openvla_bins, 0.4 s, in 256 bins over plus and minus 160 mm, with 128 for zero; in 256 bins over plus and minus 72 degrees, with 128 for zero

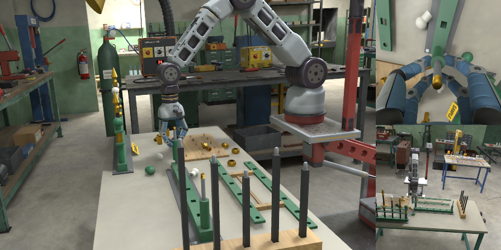R -55 60 1255, 6 97 25, -90 16 -41, 17, tips 18 -17 146, 18 16 146, -18 4 146, -18 -7 146. Base. Camera 505, -5 -96 -26

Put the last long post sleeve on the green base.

128 138 131 128 128 128 4 128 128 128 128 128 128 128 128 128 128 128 128 128 128 128
